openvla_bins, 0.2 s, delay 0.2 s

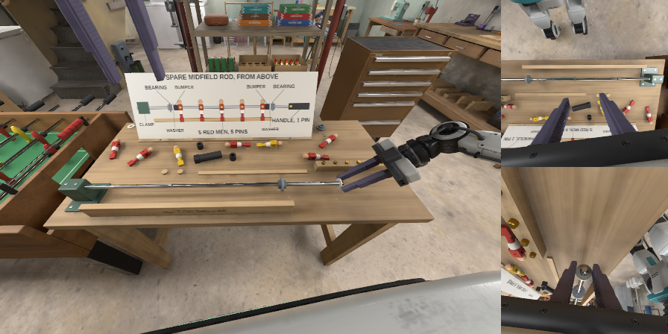R 302 52 541, -70 48 53, 2 75 -66, 32. L -189 -156 275, 0 66 75, -99 12 -11, 60. Base. Head -9 49. Camera 1343, 0 -66 -75

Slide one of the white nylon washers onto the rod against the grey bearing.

105 129 127 128 128 128 0 128 128 128 128 128 128 120 128 128 128 128 128
